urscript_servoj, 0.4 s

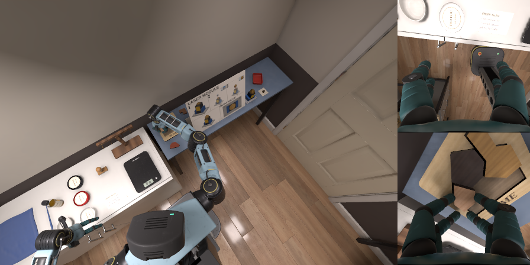R joints 65 27 -61 51 -115 92 -19, 592 -258 31, -6 3 -100, -79 -61 3, 31, tips 19 -22 131, 19 25 132, -19 13 129, -19 -14 129. L joints 29 113 -20 137 -68 82 -54, 309 336 213, 0 0 -100, 0 -100 0, 112, tips 19 66 131, 19 -66 131, -19 -66 131, -19 66 131. Torso joints 676. Base. Camera 62 -153 1206, 28 -22 -93, -63 -78 0
servoj([1.1391, 0.4731, -1.0562, 0.8939, -2.0060, 1.5995, -0.3301]) # right
rq_move(183) # right
set_thumb([0.019, -0.022, 0.131]) # right
set_index([0.019, 0.025, 0.132]) # right
set_middle([-0.019, 0.013, 0.129]) # right
set_ring([-0.019, -0.014, 0.129]) # right
servoj([0.5032, 1.9778, -0.3504, 2.3923, -1.1934, 1.4355, -0.9447]) # left
rq_move(0) # left
set_thumb([0.019, 0.066, 0.131]) # left
set_index([0.019, -0.066, 0.131]) # left
set_middle([-0.019, -0.066, 0.131]) # left
set_ring([-0.019, 0.066, 0.131]) # left
set_torso([0.676])
set_base([0.000, 0.000, 0.0000])

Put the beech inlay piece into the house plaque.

servoj([1.1487, 0.4568, -1.0589, 0.8445, -2.0082, 1.5868, -0.3584]) # right
rq_move(217) # right
set_thumb([0.019, -0.015, 0.130]) # right
set_index([0.019, 0.014, 0.129]) # right
set_middle([-0.019, 0.012, 0.129]) # right
set_ring([-0.019, -0.013, 0.129]) # right
